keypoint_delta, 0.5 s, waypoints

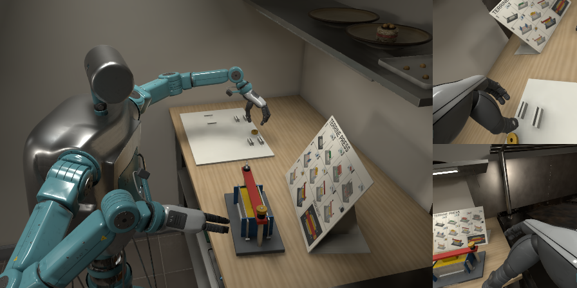R -37 623 732, 29 65 71, 93 0 -37, 96, tips 15 -12 123, 24 105 124, 6 106 125. L 172 781 1574, -1 100 0, -94 0 34, 41, tips 15 -19 124, 24 -75 125, 7 -75 125. Base. Camera 893, 0 50 87, 100 0 0

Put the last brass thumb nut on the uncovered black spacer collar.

R500500500t500500500i500500500m500500500 L504540567496500499506499501t500500500i500500500m500500500 B500500500
